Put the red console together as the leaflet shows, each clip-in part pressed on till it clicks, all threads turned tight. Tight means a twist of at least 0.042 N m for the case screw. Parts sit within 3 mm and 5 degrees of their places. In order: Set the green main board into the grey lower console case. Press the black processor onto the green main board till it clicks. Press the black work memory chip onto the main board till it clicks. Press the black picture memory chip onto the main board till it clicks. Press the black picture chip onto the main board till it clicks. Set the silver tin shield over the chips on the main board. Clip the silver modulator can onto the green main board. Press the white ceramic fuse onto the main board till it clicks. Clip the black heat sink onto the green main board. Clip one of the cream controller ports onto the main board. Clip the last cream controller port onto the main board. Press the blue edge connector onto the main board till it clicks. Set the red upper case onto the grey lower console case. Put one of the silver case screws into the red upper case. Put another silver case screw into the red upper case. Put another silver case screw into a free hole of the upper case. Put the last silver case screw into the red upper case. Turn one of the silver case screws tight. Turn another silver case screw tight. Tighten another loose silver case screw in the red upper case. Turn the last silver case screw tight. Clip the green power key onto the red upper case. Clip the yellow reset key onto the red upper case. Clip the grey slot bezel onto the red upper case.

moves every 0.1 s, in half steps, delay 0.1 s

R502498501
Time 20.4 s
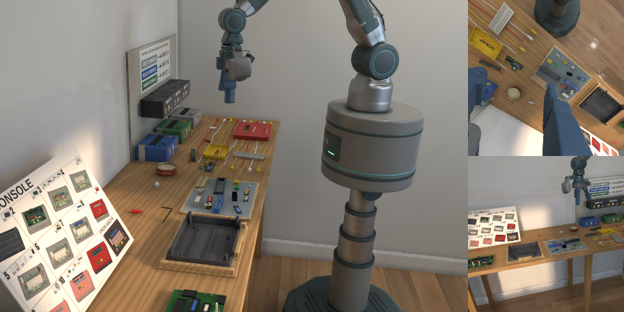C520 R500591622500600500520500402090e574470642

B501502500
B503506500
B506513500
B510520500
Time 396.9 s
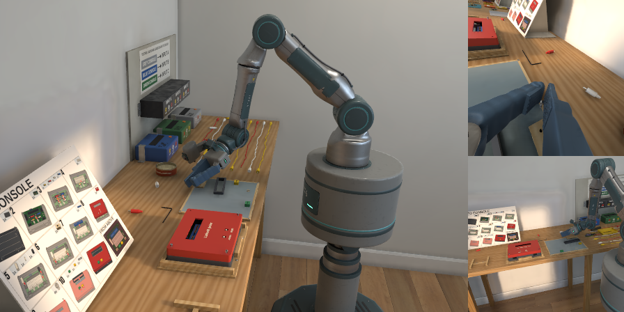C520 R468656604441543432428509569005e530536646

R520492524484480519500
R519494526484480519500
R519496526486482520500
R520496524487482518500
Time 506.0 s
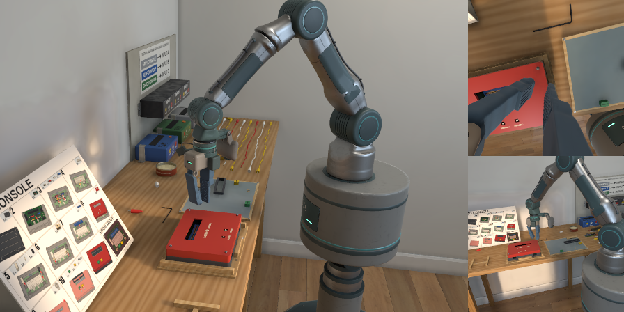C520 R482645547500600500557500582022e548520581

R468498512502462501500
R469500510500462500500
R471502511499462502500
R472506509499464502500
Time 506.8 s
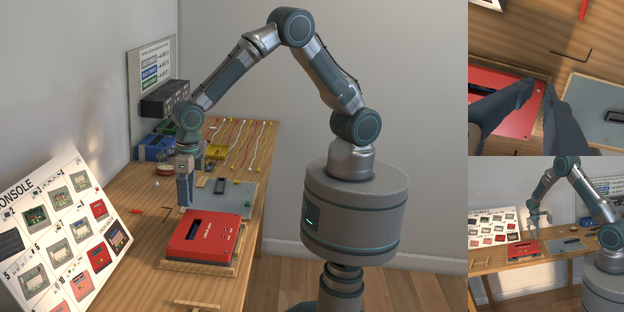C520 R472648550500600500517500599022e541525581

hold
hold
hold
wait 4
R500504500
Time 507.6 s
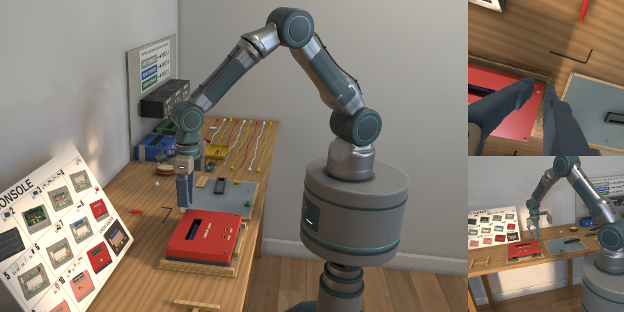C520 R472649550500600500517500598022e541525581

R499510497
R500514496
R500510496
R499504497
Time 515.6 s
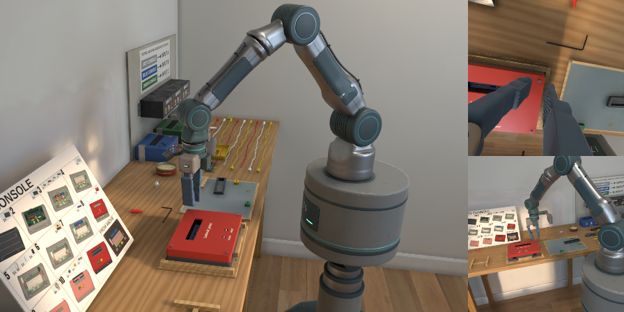C520 R478646550502600508533492594027e544523580

R522492515515536496500
R521494516515536496500
R521494516515534496500
R521496516516534494500
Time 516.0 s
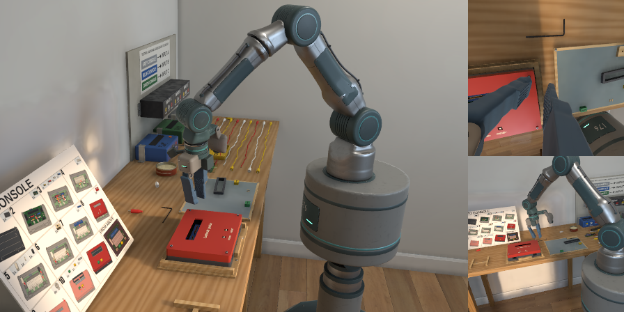C520 R482645553508598518556481581027e544524578

R521496516518534495500
R522498515517534497500
R522496515515534496500
R521496516515536496500
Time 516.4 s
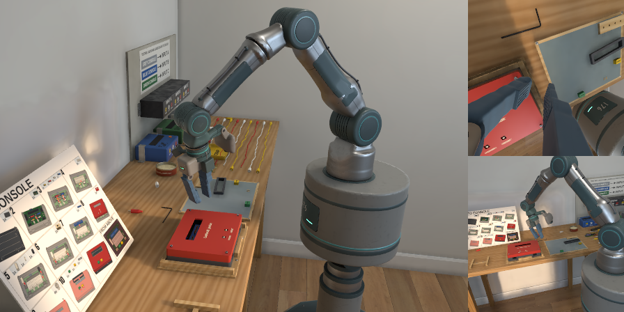C520 R486644556516595526573471561027e543526576

R521496516515536496500
R522496515515534496500
R522496515516534494500
R522496515516534494500
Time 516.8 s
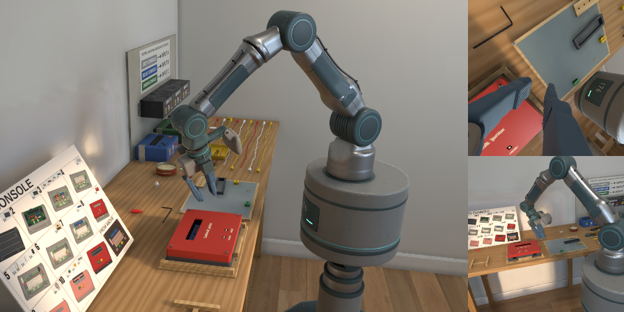C520 R490644559526591532585463536027e541528575

R522498515515534496500
R522496515517536497500
R523496513517536497500
R523496513515534496500
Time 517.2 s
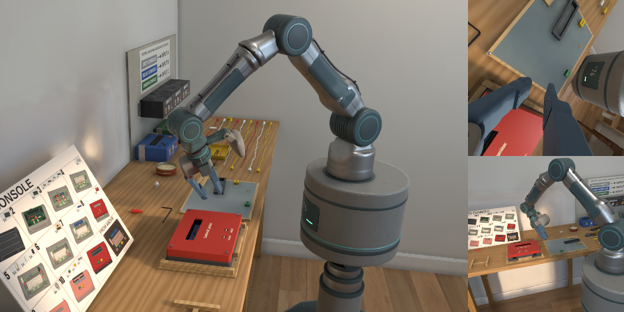C520 R494644561537586534590458508027e538530575

R524496515515534496500
R522496515515534496500
R523496513515536496500
R523496513515536496500
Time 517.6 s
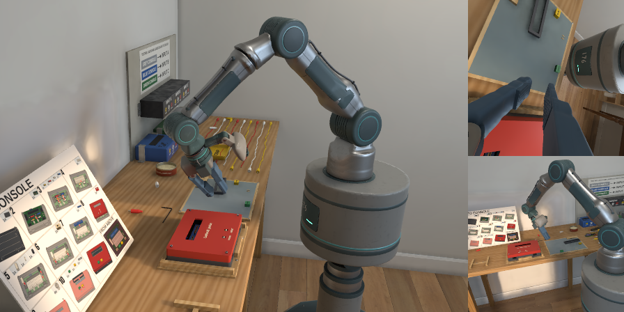C520 R499643564548581533588456480027e536532576

R523496513515534496500
R521496512515534496500
R521496512516536494500
R523496513516536494500
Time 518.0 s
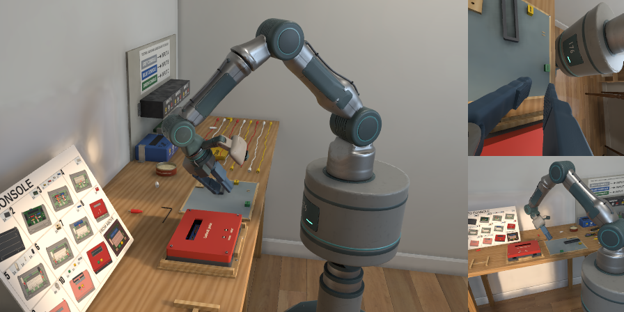C520 R503643566558576528578458454027e533534579

R522496510515534496500
R522496510515534496500
R522496510515534496500
R521496512515534496500
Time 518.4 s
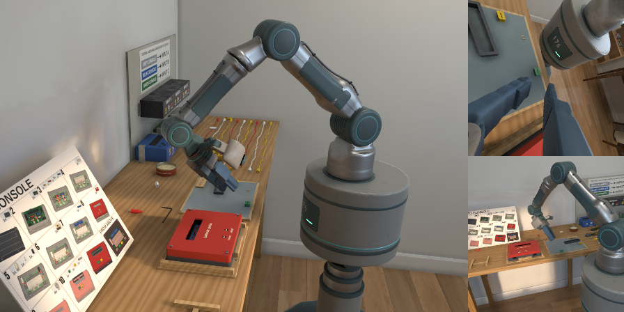C520 R507643568567571521562462431027e532534582

R521496512515534496500
R522496510515536496500
R522496510515536496500
R520496509514534498500
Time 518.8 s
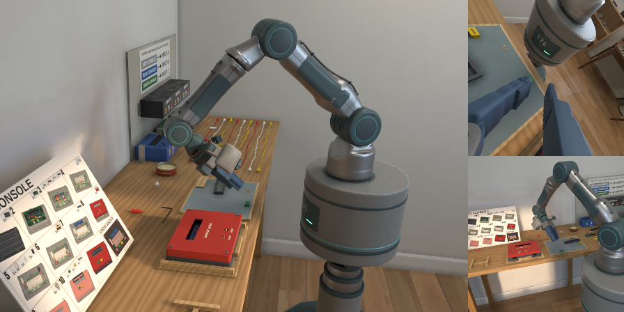C520 R511642571573568511540470414027e531533586

R520498509517534497500
R519498511517536497500
R522500510515536496500
R519500511514534498500
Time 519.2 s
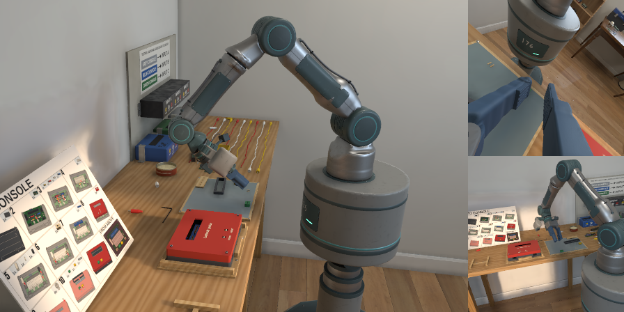C520 R515642573576565499516481403027e531532590

R520500509515534496500
R518502508515534496500
R518506508514532498500
R515510507510524498500
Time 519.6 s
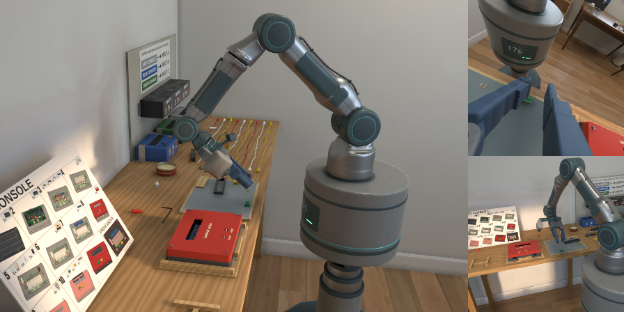C520 R519643574576564488491491401027e531530595

R511514505507516499500
hold
hold
R502498501500500500500
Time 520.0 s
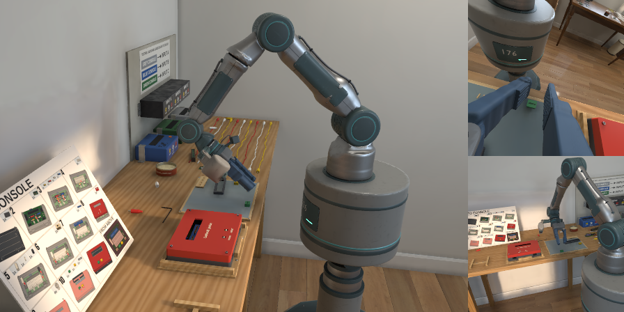C520 R520646575575564484484495401027e531530596

hold
hold
hold
R504520500
R508540502500498500500
